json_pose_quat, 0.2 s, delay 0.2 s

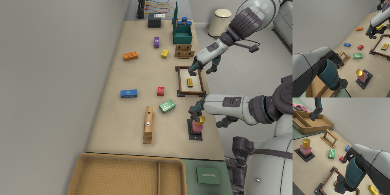R 578 -184 176, 0 0 -100, 88 48 0, 31, tips 24 23 135, 24 93 137, 9 54 93. L 533 89 237, 0 0 -100, -99 14 0, 51, tips 22 -22 153, 34 -94 154, 9 -94 154. Base. Camera 655 352 696, 21 -52 -83, -94 -33 -4
{"right": {"position": [0.578, -0.184, 0.176], "rotation": [0.001, 0.510, 0.860, 0.000], "gripper": 0.031, "thumb": [0.024, 0.023, 0.135], "index": [0.024, 0.093, 0.137], "middle": [0.009, 0.054, 0.093]}, "left": {"position": [0.533, 0.089, 0.237], "rotation": [0.000, 0.657, -0.754, 0.001], "gripper": 0.051, "thumb": [0.022, -0.022, 0.153], "index": [0.034, -0.094, 0.154], "middle": [0.009, -0.094, 0.154]}, "base": [0.000, 0.000, 0.000]}

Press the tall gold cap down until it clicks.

{"right": {"position": [0.578, -0.184, 0.175], "rotation": [0.001, 0.510, 0.860, -0.001], "thumb": [0.024, 0.022, 0.135]}, "left": {"position": [0.534, 0.123, 0.264], "rotation": [0.001, 0.657, -0.754, -0.001]}}
